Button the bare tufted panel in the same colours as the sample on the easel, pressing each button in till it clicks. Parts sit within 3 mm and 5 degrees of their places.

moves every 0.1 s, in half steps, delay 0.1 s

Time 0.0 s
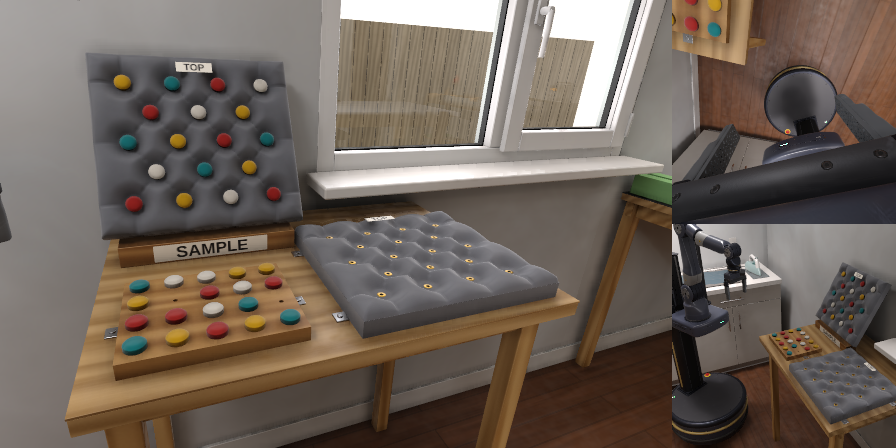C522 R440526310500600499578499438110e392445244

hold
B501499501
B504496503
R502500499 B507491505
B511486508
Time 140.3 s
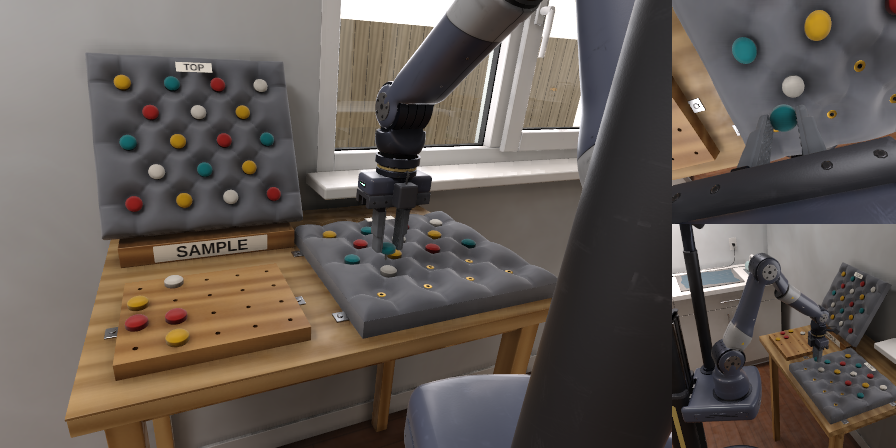C522 R526574409499600500593501538028e549455353

R589500551
R578500543
R559498531
R537498519
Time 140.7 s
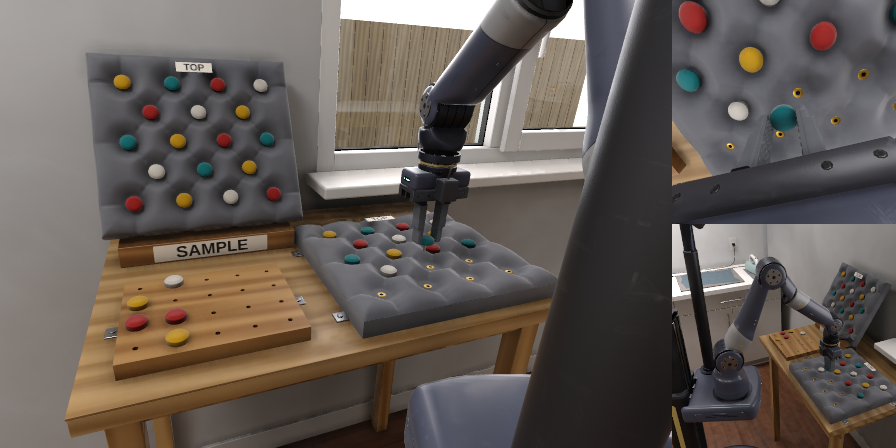C522 R545574420499600500593501537028e556457358

R517498509
hold
hold
hold
hold
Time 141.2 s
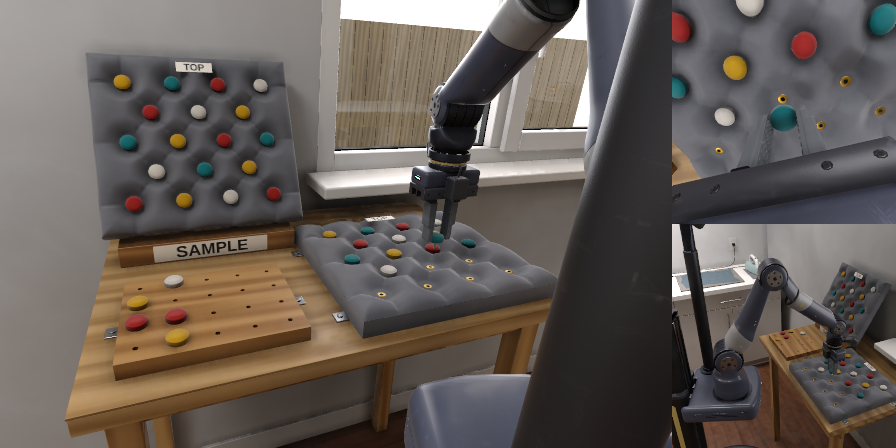C522 R548574422500600500593500537028e558458360

R500500497
R499500496
hold
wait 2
R500522500
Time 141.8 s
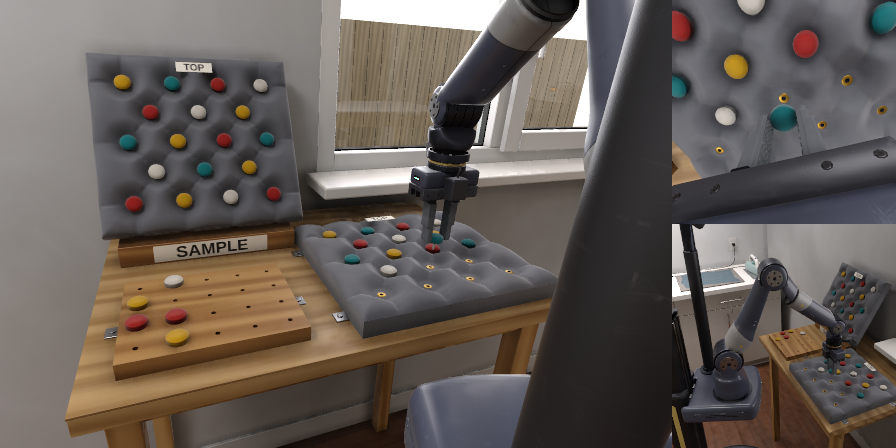C522 R548574421500600500593500537028e558458360

R500544500
R501546502
R502536499
R502522499
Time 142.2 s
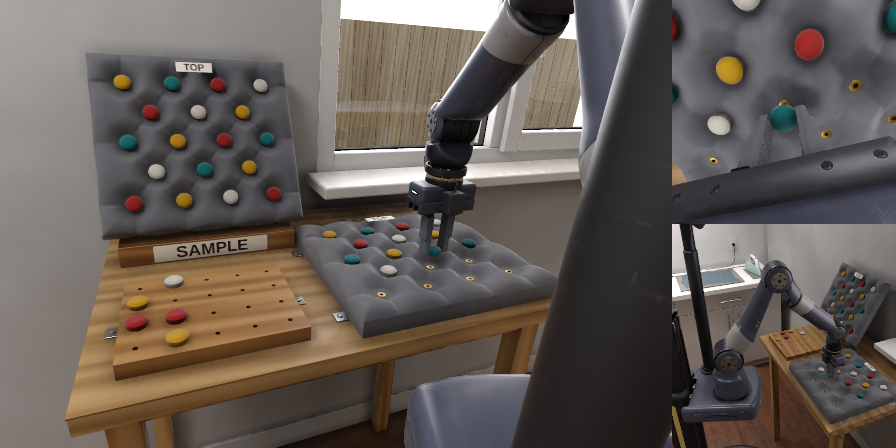C522 R547582421500600500593500538028e557461365

R502514499
hold
hold
hold
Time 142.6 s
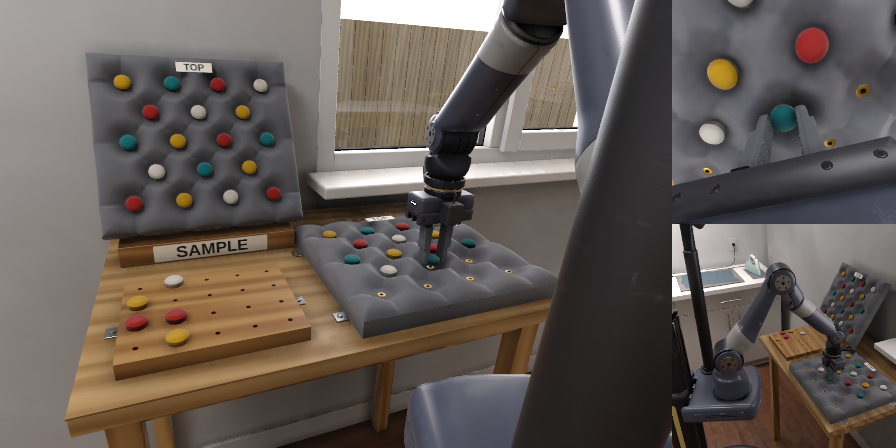C522 R547585421500600500593500538028e557462367

R500498500500500500510
R500500500500500500506
R502500499
hold
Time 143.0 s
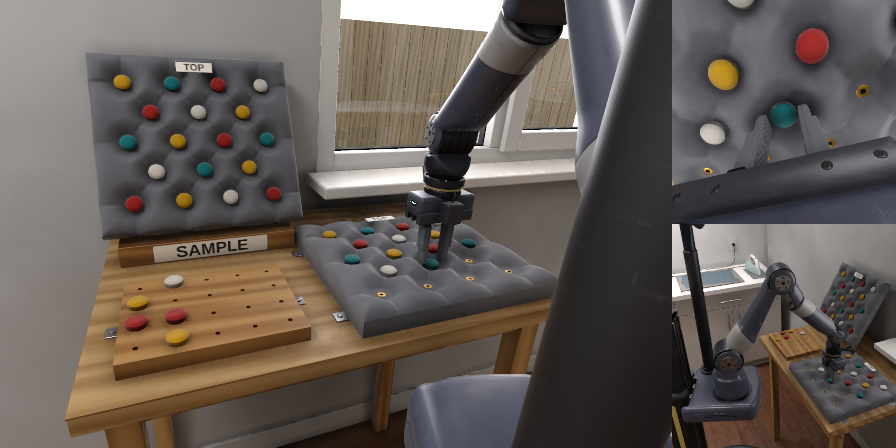C522 R547585421500600500593500538033e557462367

R502498499
R502494499
R502492499500500500466
hold
hold
